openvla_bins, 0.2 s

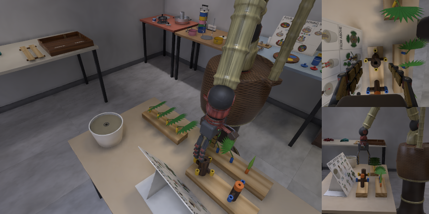R 188 180 754, -1 76 65, 74 -43 52, 82. Camera 827, 0 -77 -64

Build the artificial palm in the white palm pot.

129 131 128 127 129 130 159
